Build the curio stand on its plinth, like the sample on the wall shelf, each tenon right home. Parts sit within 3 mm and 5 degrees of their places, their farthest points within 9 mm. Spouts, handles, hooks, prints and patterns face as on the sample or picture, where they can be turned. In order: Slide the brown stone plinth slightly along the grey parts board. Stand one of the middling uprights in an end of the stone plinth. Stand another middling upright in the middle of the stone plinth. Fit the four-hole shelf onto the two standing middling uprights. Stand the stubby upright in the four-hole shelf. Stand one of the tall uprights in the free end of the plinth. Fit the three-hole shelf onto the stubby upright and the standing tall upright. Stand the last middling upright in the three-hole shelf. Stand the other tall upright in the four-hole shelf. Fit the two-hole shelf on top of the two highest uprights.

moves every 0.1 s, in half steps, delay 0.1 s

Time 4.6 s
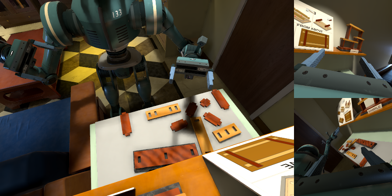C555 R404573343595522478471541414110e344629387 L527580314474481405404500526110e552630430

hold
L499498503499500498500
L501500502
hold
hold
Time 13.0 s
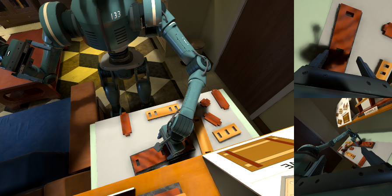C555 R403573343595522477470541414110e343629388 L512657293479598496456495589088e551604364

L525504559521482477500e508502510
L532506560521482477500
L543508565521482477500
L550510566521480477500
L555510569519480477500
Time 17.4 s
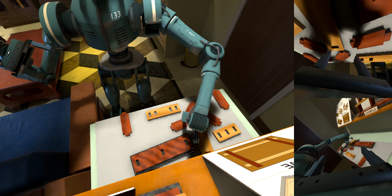C555 R403573343595522477470541414110e343629388 L550662330515584552404499528072e562595370

hold
hold
hold
L503498512500504500500
L505498524500510500500
L508498538500516500500
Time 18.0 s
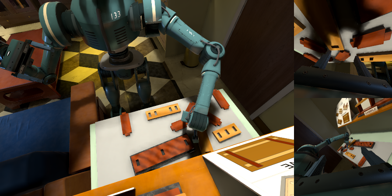C555 R403573343595522477470541414110e343629388 L550662333517584551405499532072e564594372

L507498546500520500500
L507500546500520500500
L508502542500518500500
L506502532500514500500
L504502522500510500500
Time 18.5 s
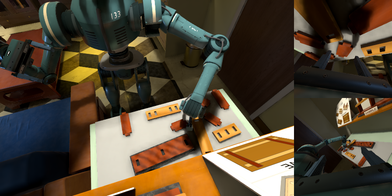C555 R403573343595522477470541414110e343629388 L552662344526585547412500548072e570592381

hold
L501500502
hold
L500500500
L500502500
L500518496500498500500
L500534494501496502500
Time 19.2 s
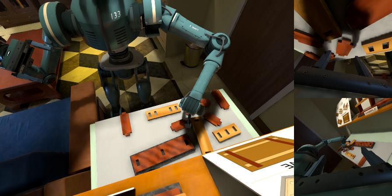C555 R403573343595522477470541414110e343629388 L553663345527585546413500550072e571593382

L500538496
L499532498
L500518500
L500506500
hold
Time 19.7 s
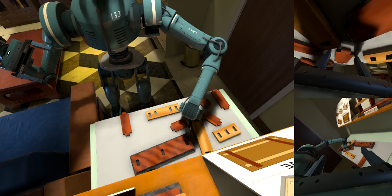C555 R403573343595522477470541414110e343629388 L553670345525584547412499548072e569595380

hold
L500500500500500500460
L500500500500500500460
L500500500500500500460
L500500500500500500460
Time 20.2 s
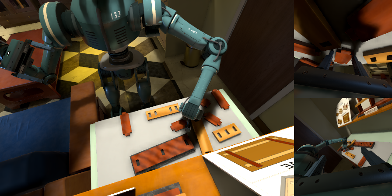C555 R403573343595522477470541414110e343629388 L553670345525585547412499548050e569595380

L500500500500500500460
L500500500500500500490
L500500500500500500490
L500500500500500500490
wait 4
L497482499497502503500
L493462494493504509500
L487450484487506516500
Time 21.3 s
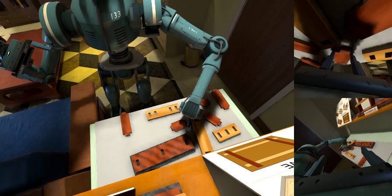C555 R403573343595522477470541414110e343629388 L552666344523587544413498550049e570593382

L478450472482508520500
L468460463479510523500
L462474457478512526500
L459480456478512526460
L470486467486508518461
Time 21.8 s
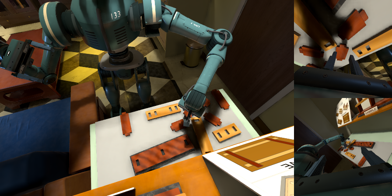C555 R403573343595522477470541414110e343629388 L543656334506597524420490560037e573589385

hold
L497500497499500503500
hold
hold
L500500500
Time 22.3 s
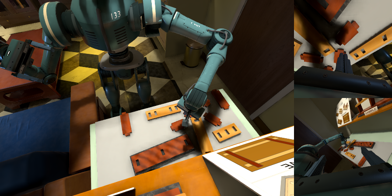C555 R403573343595522477470541414110e343629388 L542656332503598522421489561000e573589385

L503500503501500497540
L508500510504500494540
L515500518508498488540
L524500527512498482540
L526502535515498479540
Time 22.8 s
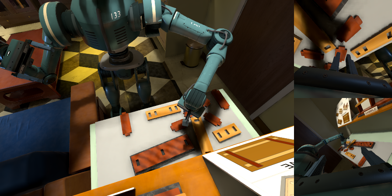C555 R403573343595522477470541414110e343629388 L545656336511596527420492559028e573589385

L531506540519498477540
L529510536519498477533
L522516530516498481500
L516522519511498485500
L511524511508498488500
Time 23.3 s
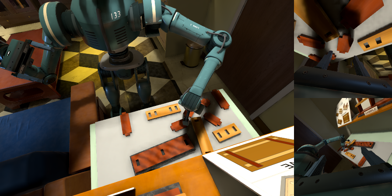C555 R403573343595522477470541414110e343629388 L551659344527586542418498557070e572591383

L503520503505498491500
hold
L500502500500500500500
L500500500
hold
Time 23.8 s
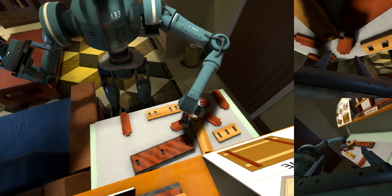C555 R403573343595522477470541414110e343629388 L552662345530584545417500556070e571592382

L498506501
L499516503
L500524504
L501528502
L501528502
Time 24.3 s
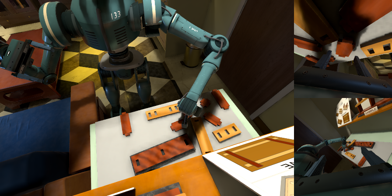C555 R403573343595522477470541414110e343629388 L552667345530584545417500556070e570594382

L498524501
L500516500
hold
L500502500
hold
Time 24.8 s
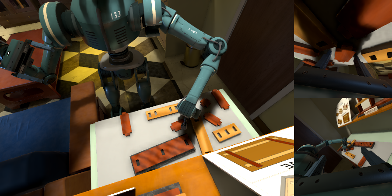C555 R403573343595522477470541414110e343629388 L552671346530584544417500556070e569596381

hold
L500500500500500500460
L500500500500500500460
L500500500500500500460
L500500500500500500460
L500498500500500500460
L500498500500500500490
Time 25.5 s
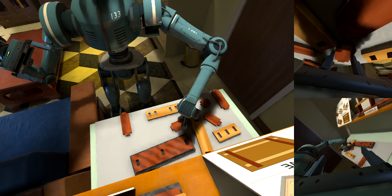C555 R403573343595522477470541414110e343629388 L552671346530584545417500556049e569596381

L500500500500500500490
L500500500500500500490
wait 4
L497480497496502506500
L493460492492504512500
L484450481486506518500
L473452470482510524500
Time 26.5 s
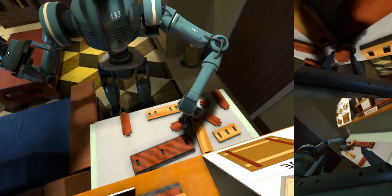C555 R403573343595522477470541414110e343629388 L551665344525588540419497558049e572592384

L464462458480510527500
L459476451479510528500
L457484450479510528500
L457484450479510528500
L456484448477510528500
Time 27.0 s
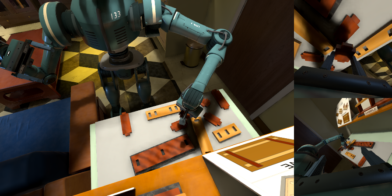C555 R403573343595522477470541414110e343629388 L540656332504598519427490567049e573589385

L454484449477510528500
L455484451479510528500
L457484450477512528500
L457484450477512530500
L455484451479510530500
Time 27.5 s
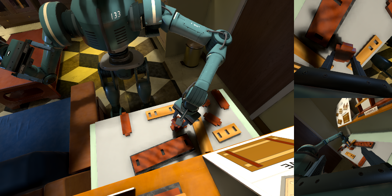C555 R403573343595522477470541414110e343629388 L528652318479598498437488577049e573591385

L455486451479510528500
L455486451477510528500
L455484451477510528500
L457486450477510528500
L455488451479510528500
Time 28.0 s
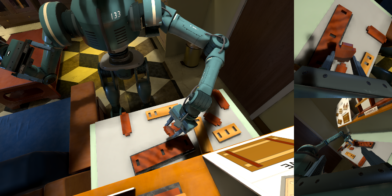C555 R403573343595522477470541414110e343629388 L516647304452586481449490585049e570595382

L456488453479510528500
L456486453477510528500
L458488454477510528500
L463496461480508525500
L471504469483508522500
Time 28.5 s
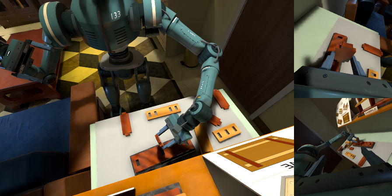C555 R403573343595522477470541414110e343629388 L504644290430565471459497591049e563604377

L481512479486506518500
L489520489492504512500
L497516497496502506500
L500504500
hold
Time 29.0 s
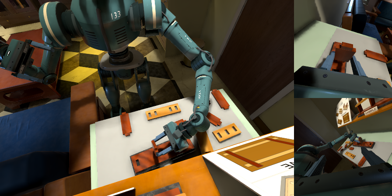C555 R403573343595522477470541414110e343629388 L501648286422553468463501593049e559609376

hold
L484502491
L469506482
L459508477
L456506476
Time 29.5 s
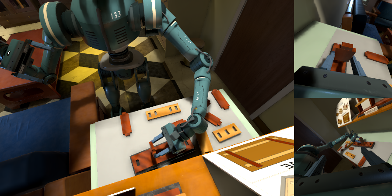C555 R403573343595522477470541414110e343629388 L496649284422553468463501593049e555610373

L454506477
L454508475
L456508474
L459508477502500499500
L473512485
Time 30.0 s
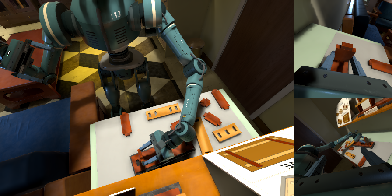C555 R403573343595522477470541414110e343629388 L484651277421553469463500593049e546612365

L488516492
L497518497
L500516500
L498516501
L500518500
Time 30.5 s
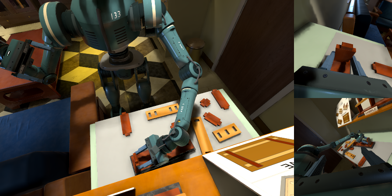C555 R403573343595522477470541414110e343629388 L481655275421553469463500593049e542613364

L503512501
L503506501
hold
hold
L503512501
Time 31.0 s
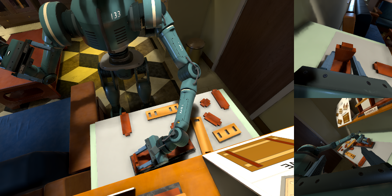C555 R403573343595522477470541414110e343629388 L481657275421553469463500593049e542614364

L503518501
L503516501
hold
hold
L503508501
L503504501501500497517
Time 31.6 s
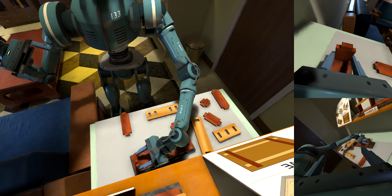C555 R403573343595522477470541414110e343629388 L481658275421553469463500593049e541614364

hold
hold
hold
hold
hold
L513486506502500493500
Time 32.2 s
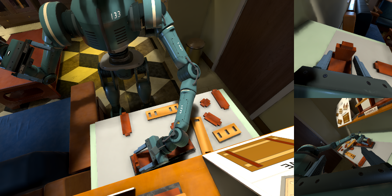C555 R403573343595522477470541414110e343629388 L481658275422554469463500593066e541614364

L526472511505500485500
L538466520507500480500e548454503
L546470529511502472500e549448504
L545480534514502469500
L540492536513500467495
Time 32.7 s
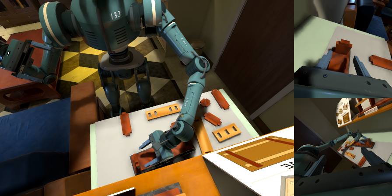C555 R403573343595522477470541414110e343629388 L490651281433569473464500593066e553603365

L538500537513500467500
L538502537513500467500
L538504537513500467500
L539504539513500467500
L539504539513500467500
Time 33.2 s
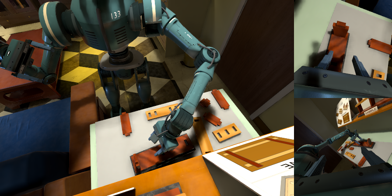C555 R403573343595522477470541414110e343629388 L500651291458589483463500593061e558595366

L538504537513500467500
L536504537515500466500
L539504539513500467500
L539504539513500467500
L541504538513500467500
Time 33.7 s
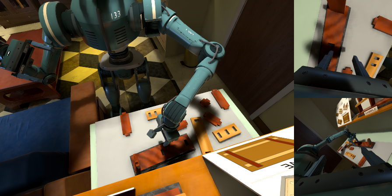C555 R403573343595522477470541414110e343629388 L511652302488599495463500593061e560590365

L538504537513500467500
L539506539515500466500
L538506537513500467500
L538506537513500467500
L538506537513500467500
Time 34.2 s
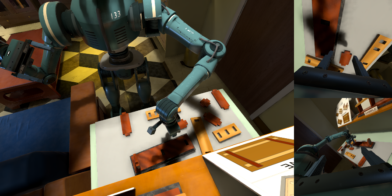C555 R403573343595522477470541414110e343629388 L521654313520598508463500593061e559588363

L535506536513500467500
L531510531512500470500
L527516524511500472500
L517522517507500480500
L507522508506500487500
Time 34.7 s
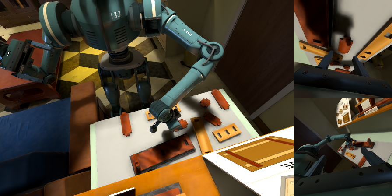C555 R403573343595522477470541414110e343629388 L530657321546587519463499593061e555589361

L503514503
hold
hold
hold
L497516499
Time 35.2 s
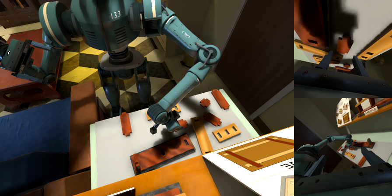C555 R403573343595522477470541414110e343629388 L530659322549585521463499593061e554590360

L497530499
L500538500
L500540500
L500534500
L500526500
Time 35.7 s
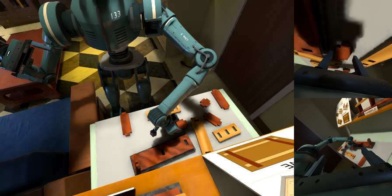C555 R403573343595522477470541414110e343629388 L530669322549584521463499593061e552594359

L500514500
hold
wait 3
L500500500500500500460
L500500500500500500460
L500500500500500500460
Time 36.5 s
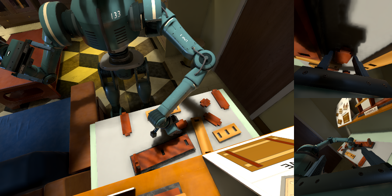C555 R403573343595522477470541414110e343629388 L530671322549585521463499593055e551595359

L500500500500500500460
L500500500500500500490
L500500500500500500490
L500500500500500500490
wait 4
L497482499498500505500
L497458497495500510500
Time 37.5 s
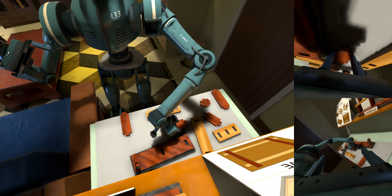C555 R403573343595522477470541414110e343629388 L530669322548585520463499593049e552595360

L496434495492500518500
L490422491489500528500
L487426484489500532500
L485440478489500532500
L483460472487500533500
